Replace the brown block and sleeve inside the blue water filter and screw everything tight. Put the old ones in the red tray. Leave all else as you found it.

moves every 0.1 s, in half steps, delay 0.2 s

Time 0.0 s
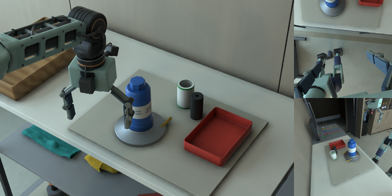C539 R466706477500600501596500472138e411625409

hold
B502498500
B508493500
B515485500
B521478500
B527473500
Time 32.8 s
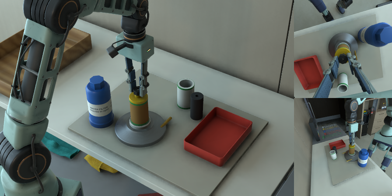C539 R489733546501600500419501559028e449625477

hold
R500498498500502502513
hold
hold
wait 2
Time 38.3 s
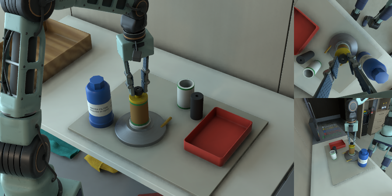C539 R489733546501600499410501455028e434626488

R500500500500382504500
R500500500500384504500
R500500500500382504500
R500500500500382502500
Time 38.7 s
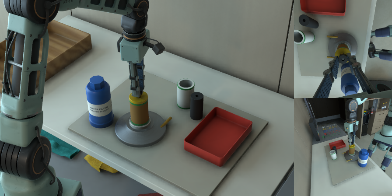C539 R489732546501600500479500402029e437625485

R500500500500380502500
R500500500500382502500
R500500500500382502500
R500500500500384504500
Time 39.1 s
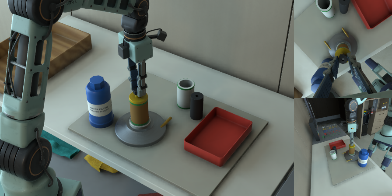C539 R489732546501600500563499422028e440625483

R500500498500384504500
R500500498502384504500
R500500498502382504500
R500500498500382504500
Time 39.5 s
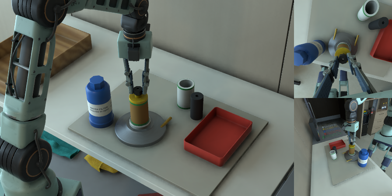C539 R489732546501600499600499501029e442625482

R500500500500380504500
R500500500500380504500
R500500500500384504500
R500500498500384502500
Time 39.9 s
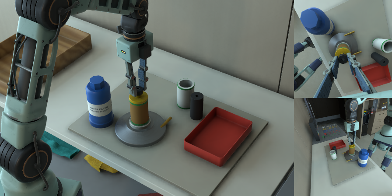C539 R489732546501600500551500586029e445625479

R500498498500380502500
R500498500500380502500
R500498500500382502500
R500498500500398502500
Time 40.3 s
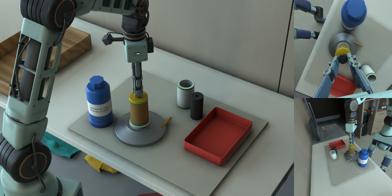C539 R489732546501600500466500594028e448625477

R500498500500444502500
R500498500500482502500
hold
hold
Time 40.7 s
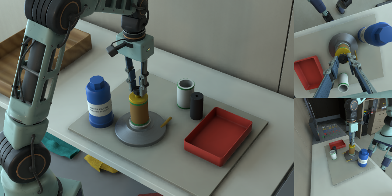C539 R489732546501600500419501559028e450625476

R500498500500502502513
hold
hold
hold
